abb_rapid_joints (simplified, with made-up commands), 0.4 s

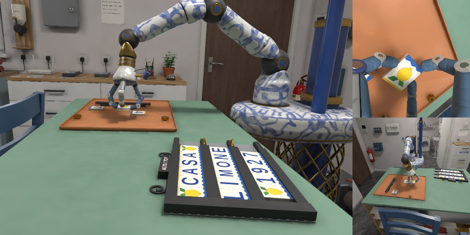R joints -8 51 -6 67 27 60 -34, 662 122 50, 6 31 -95, 91 38 19, 44, tips 0 -33 134, 22 13 131, -26 17 133. Torso joints 544. Base. Camera 593 1081 259, -12 -96 -24, -99 12 4
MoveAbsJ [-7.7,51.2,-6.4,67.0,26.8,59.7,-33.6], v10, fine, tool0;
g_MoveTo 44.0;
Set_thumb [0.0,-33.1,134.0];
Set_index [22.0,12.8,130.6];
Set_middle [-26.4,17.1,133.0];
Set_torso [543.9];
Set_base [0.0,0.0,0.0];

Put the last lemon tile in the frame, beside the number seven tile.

MoveAbsJ [-16.1,42.8,-4.4,82.2,22.3,56.6,-43.4], v300, fine, tool0;
g_MoveTo 29.4;
Set_thumb [0.0,-28.6,132.4];
Set_index [22.0,12.7,130.6];
Set_middle [-22.3,12.1,130.5];
Set_base [0.0,-0.1,0.0];
